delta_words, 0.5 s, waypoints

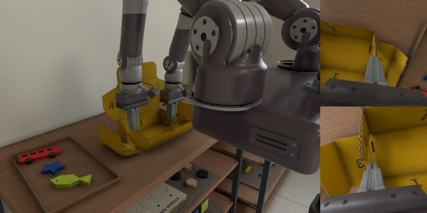R 46 381 917, -3 100 2, -71 -1 -70, 2. L -89 338 737, 1 100 -1, -73 0 -68, 0. Base. Camera 428, 0 34 94, 100 0 0

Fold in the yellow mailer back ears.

R right 3 down 7 near 2 tipnear 1 tipright 1 close 2 L left 7 down 6 away 7 tipaway 0 B500500500
